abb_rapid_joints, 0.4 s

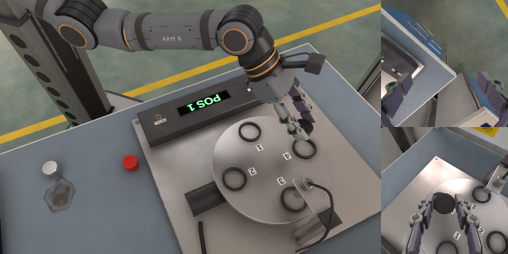R joints 48 -4 56 -13 -61 -166, 790 -207 188, 69 -12 -72, -18 -98 0, 37. L joints 56 0 60 0 -116 0, 641 217 223, 0 0 -100, 0 100 0, 106. Torso joints 762. Camera 708 -563 664, -23 48 -85, 93 37 -4
T_ROB_R: MoveAbsJ [47.6,-4.3,56.3,-13.1,-60.7,-165.6], vmax, fine, tool0;
T_ROB_R: g_MoveTo 36.6;
T_ROB_L: MoveAbsJ [55.8,0.0,59.9,0.0,-115.6,0.0], vmax, fine, tool0;
T_ROB_L: g_MoveTo 106.0;
Set_torso [761.5];

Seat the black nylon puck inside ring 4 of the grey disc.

T_ROB_R: MoveAbsJ [47.6,-4.4,56.7,-13.1,-61.0,-165.7], vmax, fine, tool0;
T_ROB_R: g_MoveTo 0.4;
T_ROB_L: MoveAbsJ [55.9,0.0,60.0,0.0,-115.8,0.0], vmax, fine, tool0;
Set_torso [723.1];
